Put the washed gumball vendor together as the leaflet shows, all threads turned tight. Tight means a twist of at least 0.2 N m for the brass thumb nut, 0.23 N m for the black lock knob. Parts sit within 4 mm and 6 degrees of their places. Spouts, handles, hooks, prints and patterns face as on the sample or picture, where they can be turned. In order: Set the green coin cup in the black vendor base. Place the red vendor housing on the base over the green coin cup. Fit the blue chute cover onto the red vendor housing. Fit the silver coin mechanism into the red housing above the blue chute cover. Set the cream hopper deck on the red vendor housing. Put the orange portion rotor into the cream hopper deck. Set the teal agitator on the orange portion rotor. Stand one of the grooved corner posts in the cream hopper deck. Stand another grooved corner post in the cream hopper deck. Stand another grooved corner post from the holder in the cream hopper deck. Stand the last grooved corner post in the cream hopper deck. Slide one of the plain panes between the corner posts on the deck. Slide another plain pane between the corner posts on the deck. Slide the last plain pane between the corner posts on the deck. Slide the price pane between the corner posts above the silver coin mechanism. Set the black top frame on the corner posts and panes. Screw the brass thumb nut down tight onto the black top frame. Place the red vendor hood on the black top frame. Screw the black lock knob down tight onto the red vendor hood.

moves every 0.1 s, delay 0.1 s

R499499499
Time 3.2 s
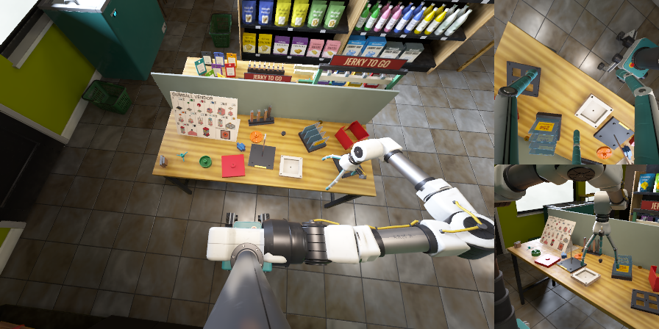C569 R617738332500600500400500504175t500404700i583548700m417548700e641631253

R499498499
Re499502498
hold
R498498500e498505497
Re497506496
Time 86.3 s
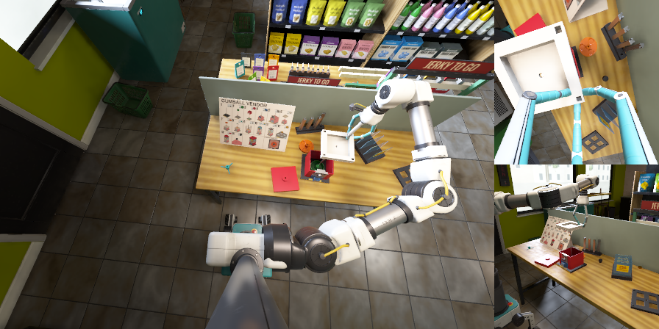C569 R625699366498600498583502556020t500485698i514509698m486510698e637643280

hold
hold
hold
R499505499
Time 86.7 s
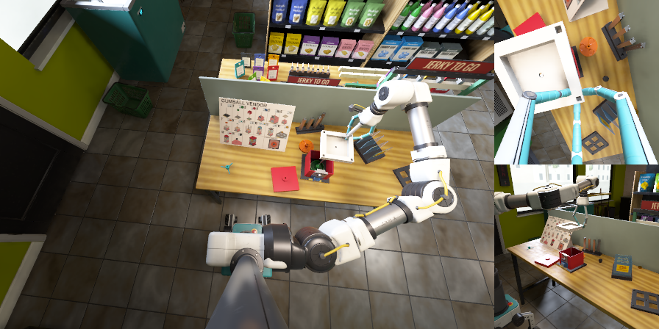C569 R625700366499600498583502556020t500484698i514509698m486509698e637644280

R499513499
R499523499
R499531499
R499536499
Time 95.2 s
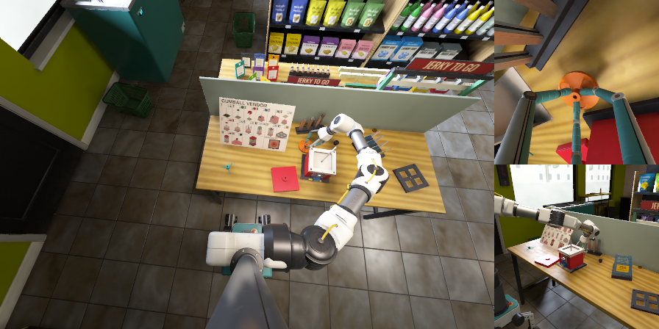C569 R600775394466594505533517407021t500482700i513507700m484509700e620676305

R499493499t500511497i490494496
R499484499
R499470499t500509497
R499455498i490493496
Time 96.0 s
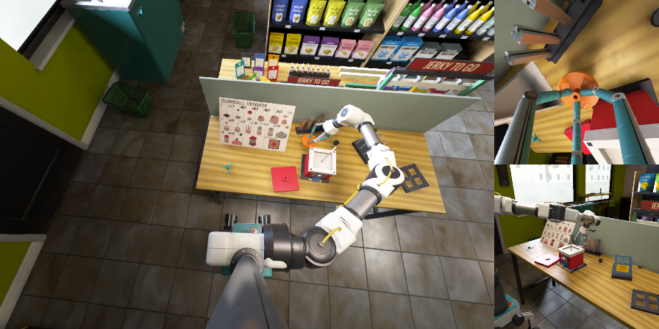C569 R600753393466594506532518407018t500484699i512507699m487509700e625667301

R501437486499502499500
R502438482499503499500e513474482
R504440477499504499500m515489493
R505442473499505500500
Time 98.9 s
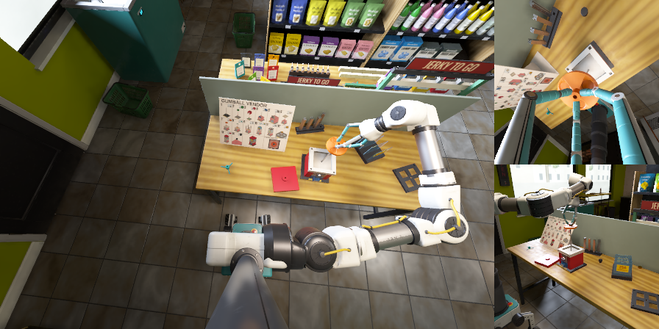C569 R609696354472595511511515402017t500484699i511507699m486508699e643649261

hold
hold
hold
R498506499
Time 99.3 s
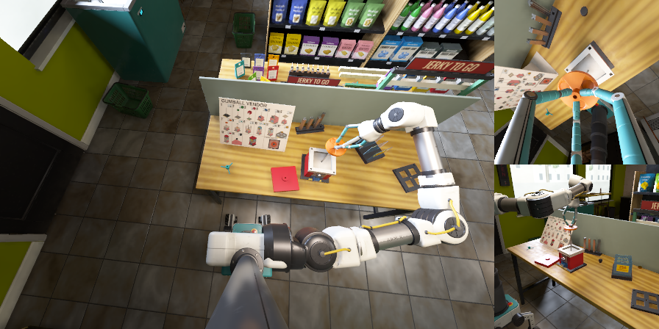C569 R609698354472595511511515402017t500484699i511507699m486508699e643650260

R498514499500499500500t500513496i487489494m515489494
R499526498
R499533498
R499539498
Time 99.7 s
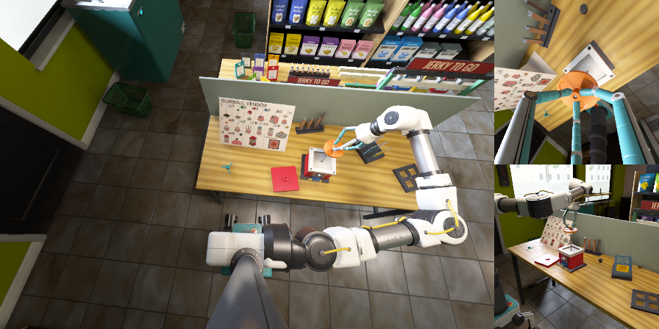C569 R609705354472595511512515402017t500484699i511506699m487508699e643651260

R499540499
R499541499
R499542499t500509497i492493496m510492496
R499542499
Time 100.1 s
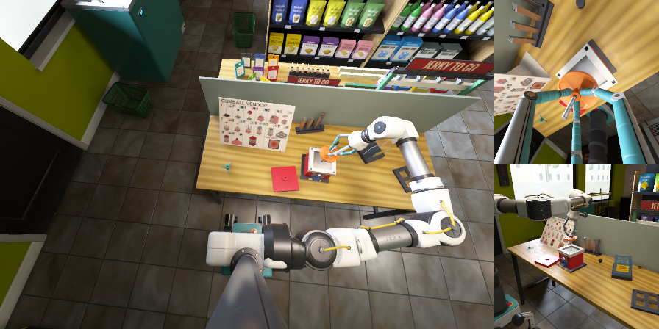C569 R609718354472595511512515402017t500484699i511506699m487508699e643653258

R499541499
R499537499t500510497
R498532499e501502503
R498525499e500500503
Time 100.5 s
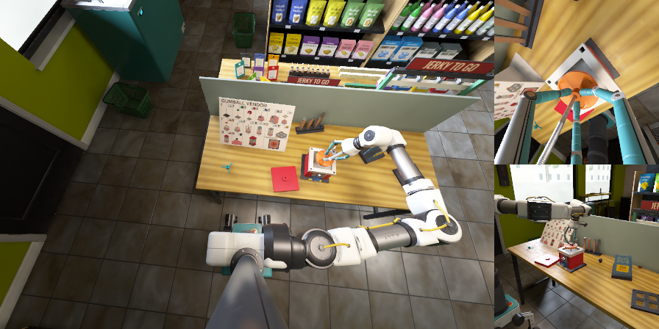C569 R609735354472595511512515402018t500483699i512506699m486508699e643655258

R499518499
R499512499
R499509499
R499505499
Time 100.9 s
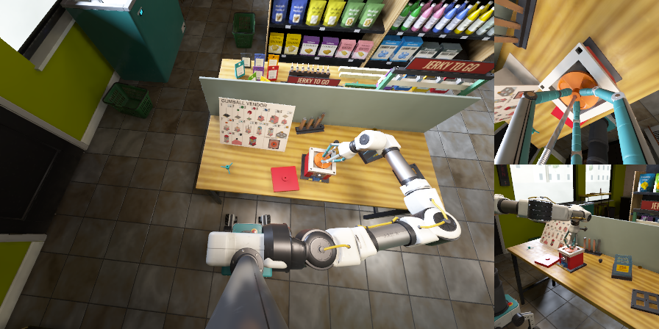C569 R609742354472595511512515402018t500483699i512506699m486508699e643655259

R499502499
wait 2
Rt500505498i496497498m505496498
Rt500501500i500500501m501500500
Rt500499500i501500500m499501500
Rt500498500i502501500m499501500
Rt500498500m498501500
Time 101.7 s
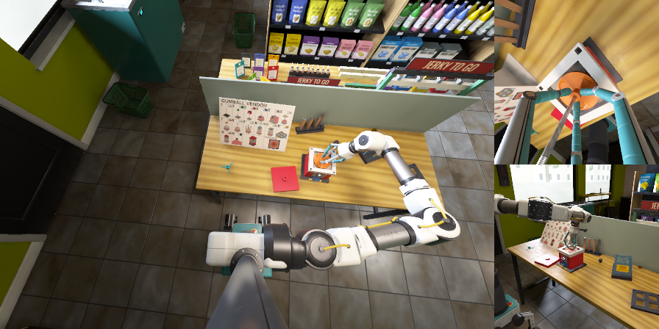C569 R609743354472595511512515402020t500482700i513507700m485508700e643655260

Rt500498500i503501500m498501500
Rt500496500i506504500m495503500
Rt500497500m496502500
Ri505504501
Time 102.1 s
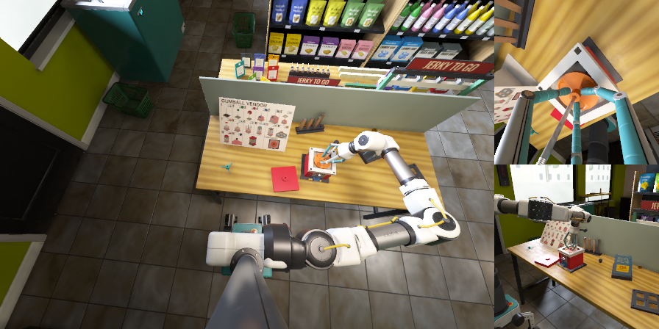C569 R609743354472595511512515402025t500479699i515508699m483510700e643655260

Ri505503501
Ri505503501
Ri505503501
R499493499
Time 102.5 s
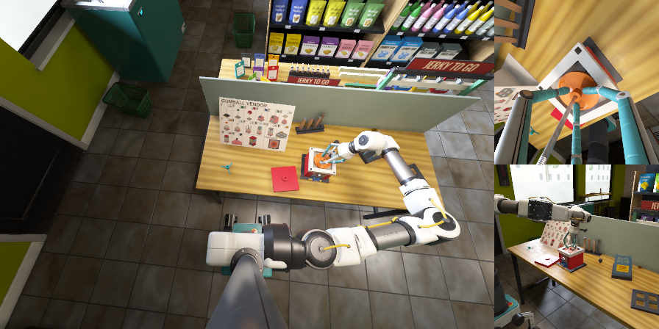C569 R609743354472595511512515402032t500477699i519511699m480511700e643655260

R499483499i505503502
R499468499i502502501
R498452499i498499500
R498441499
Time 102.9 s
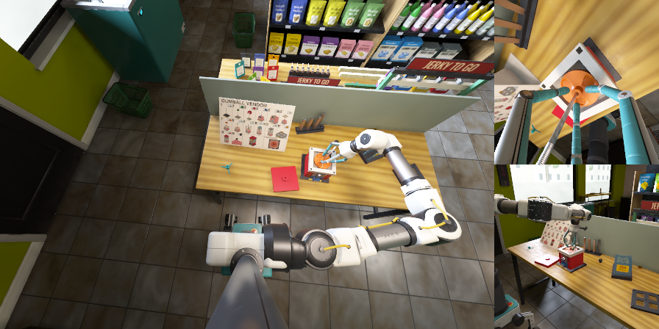C569 R609738354472595511512515402036t500477699i523513700m480511700e643655259

R498435499
R499433499
R499432499
R496436499
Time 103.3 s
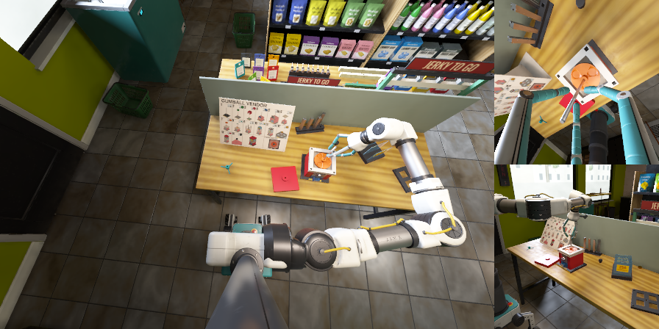C569 R609717354472595512512515402034t500477699i521512700m480511700e643652258

R490444499
R478460499500499500500
R462481500
R449502500500498500500
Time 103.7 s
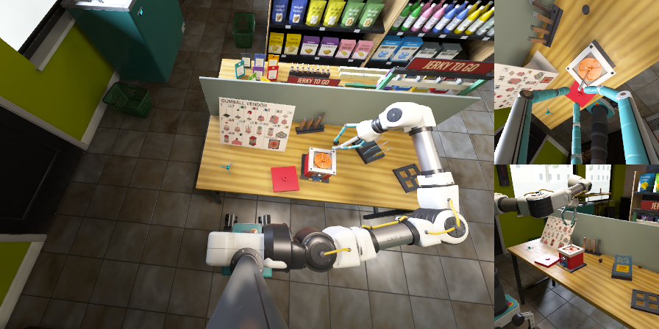C569 R606696354472595512512515402034t500477699i521512700m480511700e643649261

R442517501499498500500
R440526501500498500500
R440529500500498500500
R440530499500498500500
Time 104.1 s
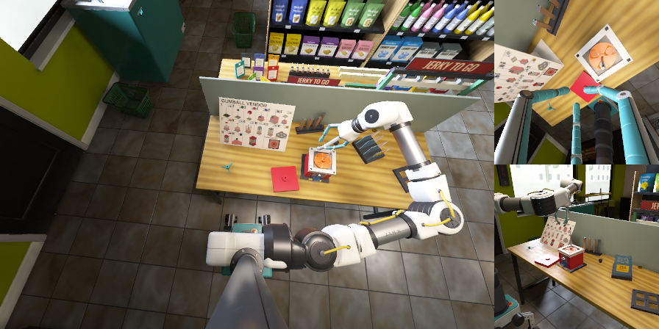C569 R587700355473596510514515402034t500477699i521512700m480511700e641649268

R440529500500498500500
R440529500500498500500
R440529500500498501500e488494531
R440529500500498501500e485492534
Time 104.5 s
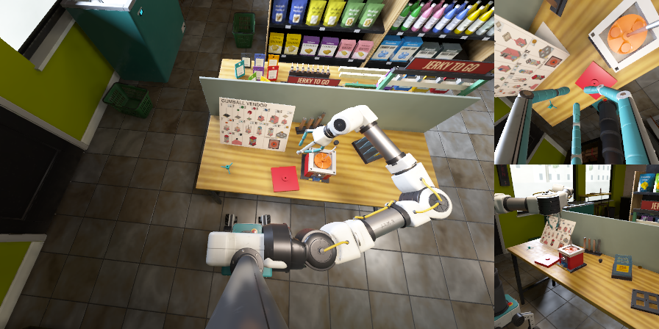C569 R566712355473596509517514402034t500477699i521512700m480511700e638651278

R441529500501498500500
R441530500501498500500
R441529500500498500500
R441529500500498501500
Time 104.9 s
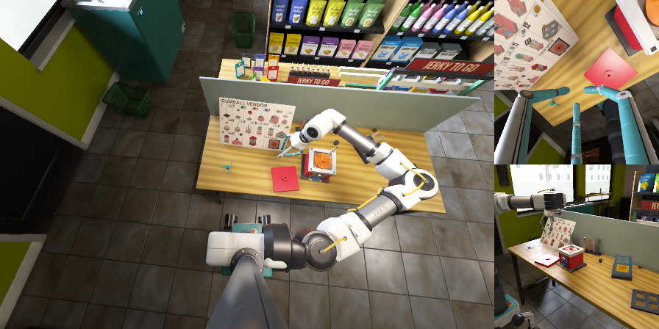C569 R545723356473596509519515403034t500477699i521512700m480511700e632649292

R440530500500498500500
R440530500501498500500e466510541
R440530500501498500500e463510540
R441529500500498501500e460511538
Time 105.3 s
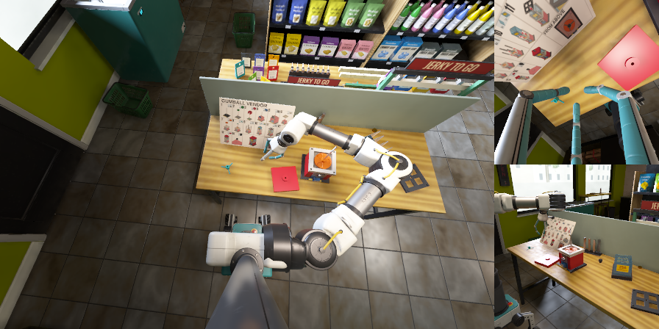C569 R523734356472596508522514403034t500477699i521512700m480511700e620653309

R441529500500498501500
R441529500501498500500
R441530500501498500500
R441529500501498500500
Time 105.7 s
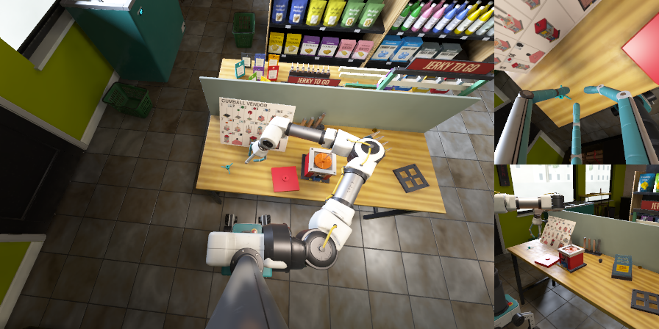C569 R505744357472596507524514404034t500477699i521512700m480511700e604657323

R441530500500498500500
R443529500
R448528500501498500500
R458525499e463517510
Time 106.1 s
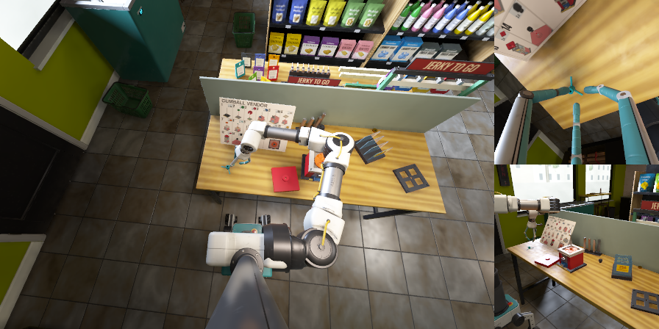C569 R482756357472596506527514405034t500477699i521512700m480511700e585664333

R472521499e474512506
R484515499
R493508499
R497503500
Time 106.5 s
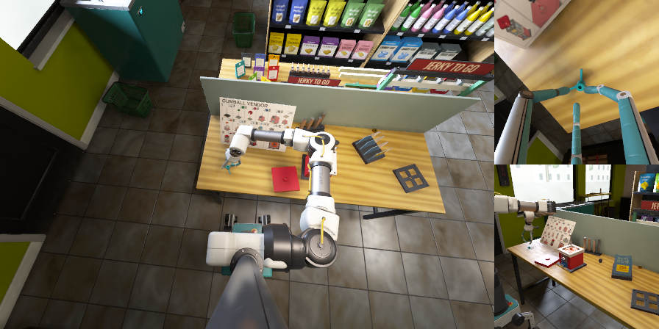C569 R471765357472596506528514405034t500477699i521512700m480511700e574669336

hold
hold
hold
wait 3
R500500499
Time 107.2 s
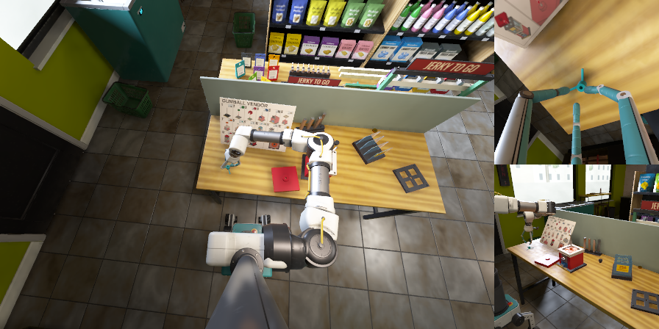C569 R470766358472596506528515405034t500477699i521512700m480511700e574670336

hold
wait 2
R500506499
R500514498
R500521498
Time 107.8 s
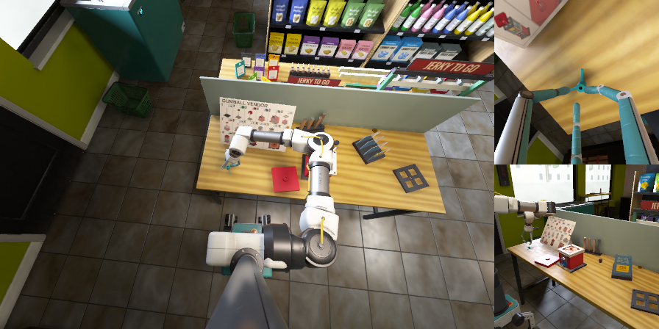C569 R470766358472596507528515405034t500477699i521512700m480511700e574670336

R499523499
R499521499
R499517499
R499510499
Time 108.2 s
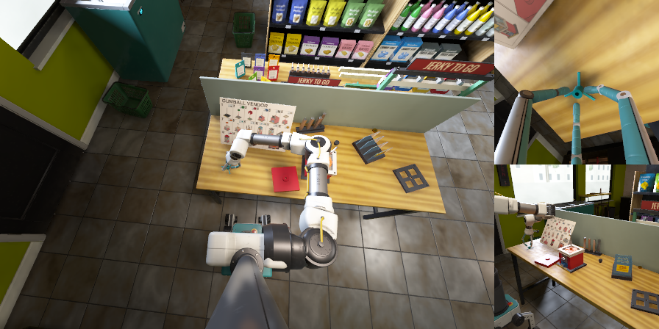C569 R470773357472596506528514405034t500477699i521512700m480511700e573675336

R499505499
hold
hold
hold
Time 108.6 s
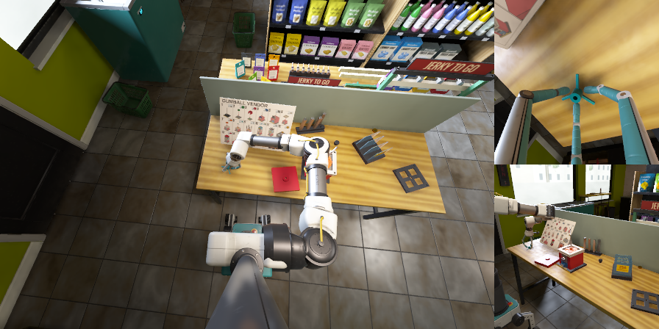C569 R470777357472596506528515405034t500477699i521512700m480511700e572677335

Rt500505500i495497500m505498500
hold
Rt500505500i495497500m505497500
Rt500505500i495497500m505497500
Rt500505500i495497500m505497500
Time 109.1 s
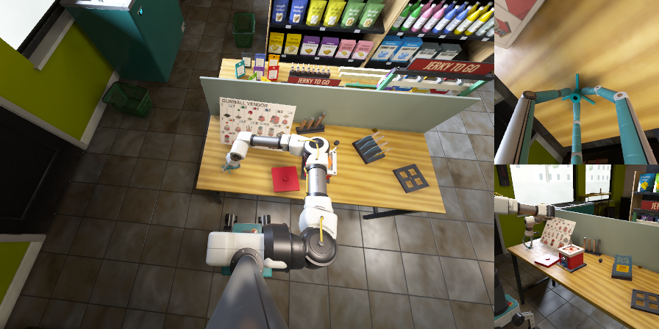C569 R470777357472596506528515405024t500482699i516509700m485509700e572677335

Rt500501500i498499500m501499500
Rt500505498i493496497m507496497
Rt500509496i487492494m513492494
Rt500513495i484490493m517490493
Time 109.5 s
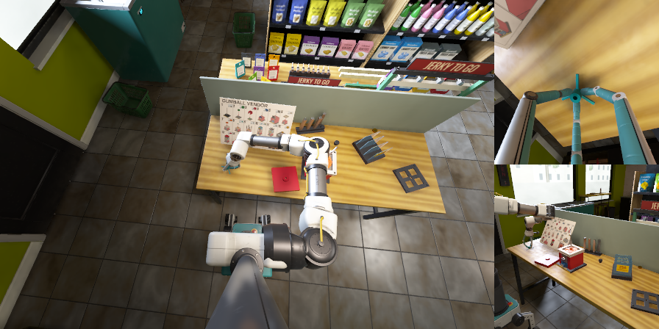C569 R470777357472596506528515405019t500484699i514508700m486508700e572677335

Ri485491494
R500494499
R502485500
R512474501500502500500
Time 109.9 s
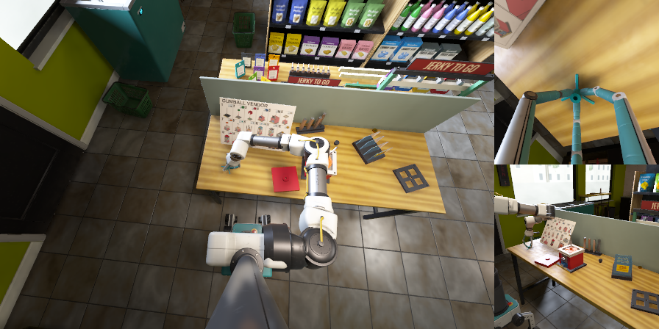C569 R471777357472596506528515405017t500485699i513507699m487508699e572676335

R526467503499505500500
R540464505499508499500
R549464505499510499500e545473488
R552464505499511498500
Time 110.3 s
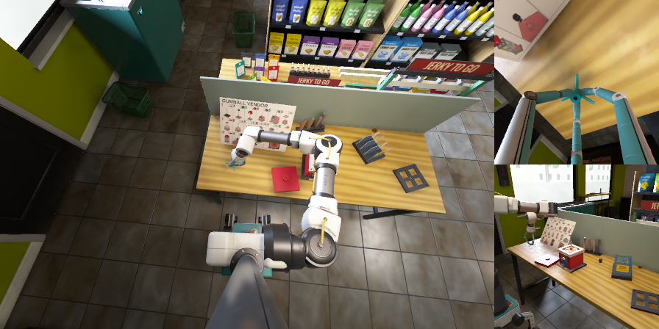C569 R479767359472596507523514404017t500485699i513507699m487508699e581670334

R553464504498512498500
R553465504498512498500
R553465504499511499500
R553465503499511499500
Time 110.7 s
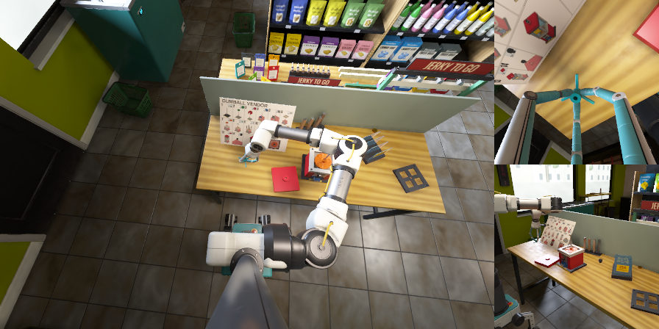C569 R501753361476596510507512401017t500485699i513507699m487508699e598661328

R553465502499511498500e542480470
R553465501499511498500e540478468
R553464501499511498500
R553465499499512499500t500511497i484492494m515489494
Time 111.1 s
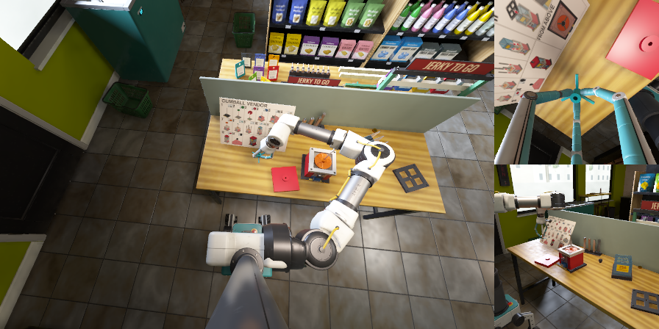C569 R520740362478597513494512401017t500485699i513507699m487508699e613653317

R553465499499512499500
R553465498500511499500
R553464498500511499500
R553465497500511499500
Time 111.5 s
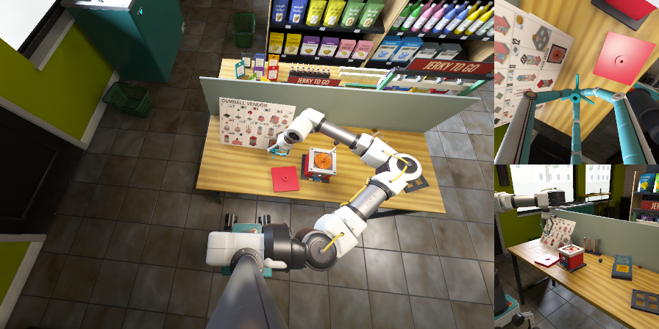C569 R540728362481597515479511403017t500485699i512508699m486507699e625648303

R553464496500512499500
R553465496500512499500e521492459
R552465495500511499500
R552464495500511499500
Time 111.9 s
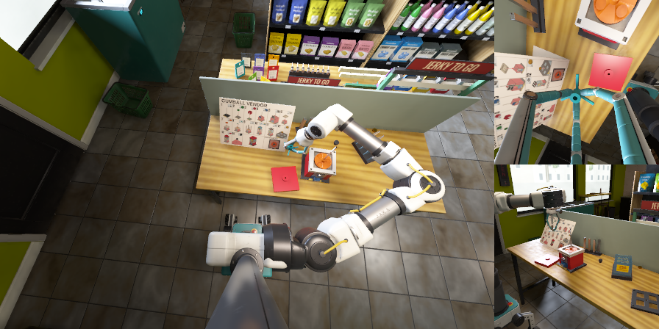C569 R557717361483597518467512406017t500485699i512508699m486507699e634646288

R552465493500511499500
R553465493500512499500i486491494m516491493
R553465492500512500500
R554467491500512500500
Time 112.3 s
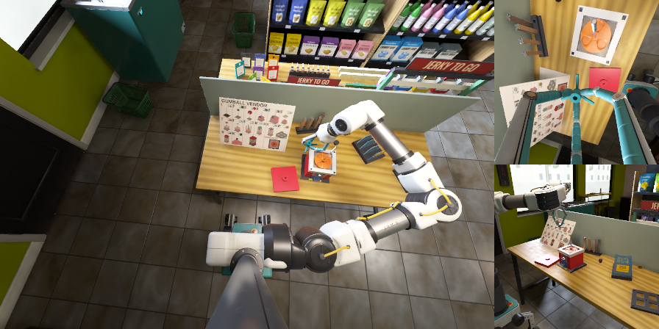C569 R577704359487597520454512412017t500485699i512508699m487507699e639645275

R555471490500512500500
R553479490501511499500
R549489490501510499500
R538499492501508499500
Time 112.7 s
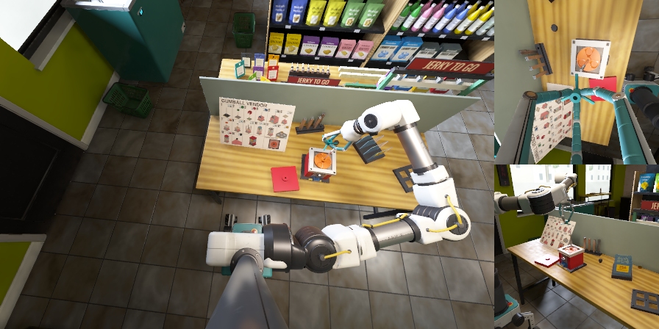C569 R599694356490597523440512421017t500485699i513507699m487508699e642646263

R524506494500506500500
R512508497
R504506498
Ri485492494m514490494
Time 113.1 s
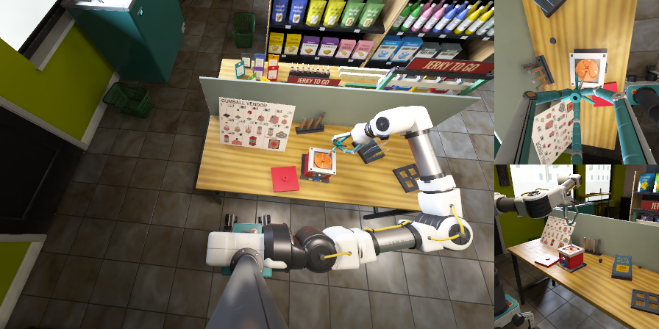C569 R608696355491597524435512425017t500485699i513507699m487508699e643649257

hold
hold
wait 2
R498498500
hold
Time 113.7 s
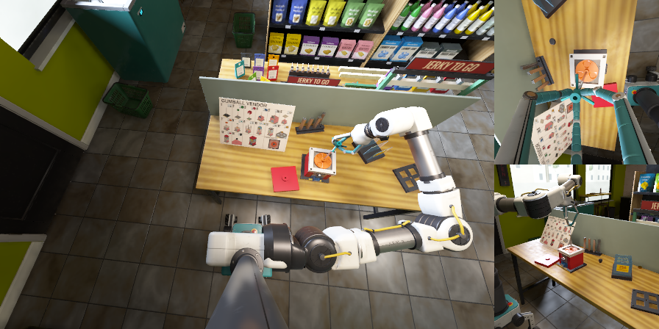C569 R608696354491597524435512425017t500485699i513507699m487507699e643649256

hold
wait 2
R498499498499500499500
R498501498498500498500
R498504499
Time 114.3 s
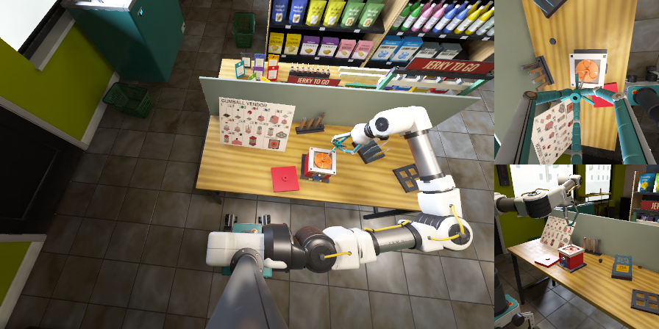C569 R608696355491597523435512425017t500485699i513507699m487507699e643649257

R498507499
R499508499
R499507498
R499505499
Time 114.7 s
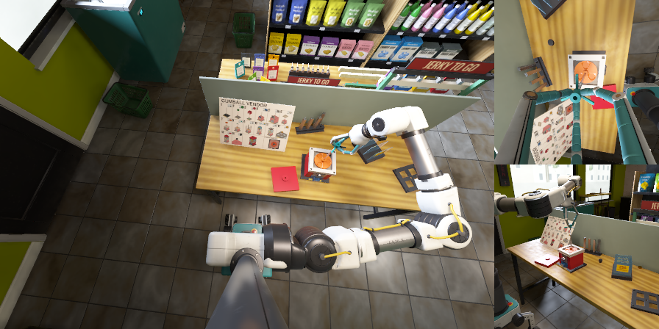C569 R608699354493597522435512425017t500485699i513507699m487507699e643649258

hold
hold
hold
R498506498500500499500
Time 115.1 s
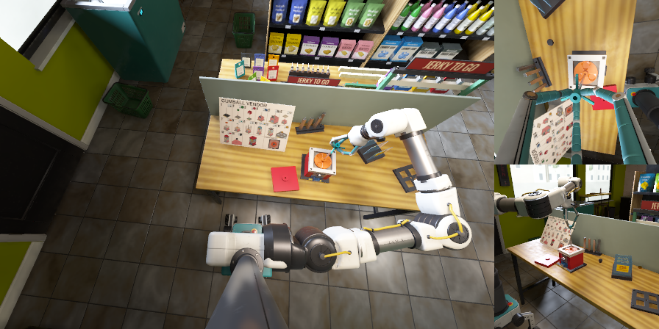C569 R608701354493597522435512425017t500485699i513507699m487507699e643649257

R498515498
R499526499
R499533499
R499539499
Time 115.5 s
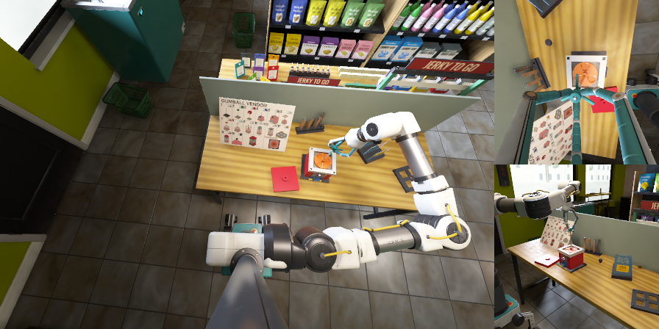C569 R608707354494597522435512425017t500485699i513507699m487507699e643650257

R499542499
R499542499
R498542499501500500500
R499538499
